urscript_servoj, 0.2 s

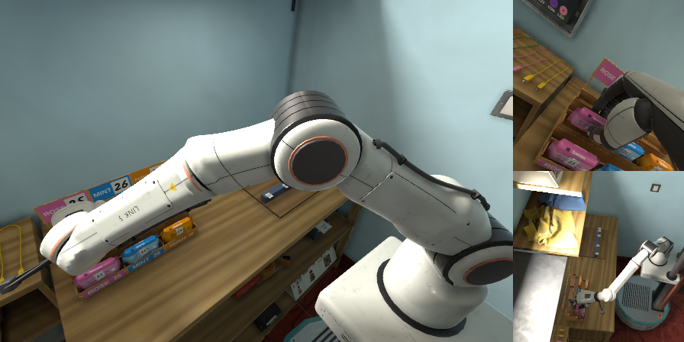R joints -56 51 74 116 -47 -62, 633 592 945, 31 3 -95, 94 10 31, 19, tips 21 46 177, 33 85 178, 9 86 178, -14 61 80, -31 60 72. Torso joints 578. Base. Camera 56 459 1493, 65 -48 -59, -57 -82 4
servoj([-0.9768, 0.8983, 1.2890, 2.0302, -0.8180, -1.0807])
rq_move(220)
set_thumb([0.021, 0.046, 0.177])
set_index([0.033, 0.085, 0.178])
set_middle([0.009, 0.086, 0.178])
set_ring([-0.014, 0.061, 0.080])
set_little([-0.031, 0.060, 0.072])
set_torso([0.578])
set_base([0.000, 0.000, 0.0000])

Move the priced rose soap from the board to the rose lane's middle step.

servoj([-0.9779, 0.9365, 1.2708, 2.0036, -0.8265, -1.0411])
rq_move(222)
set_thumb([0.021, 0.046, 0.176])
set_index([0.033, 0.086, 0.178])
set_middle([0.009, 0.087, 0.178])
set_ring([-0.015, 0.061, 0.080])
set_little([-0.030, 0.059, 0.073])
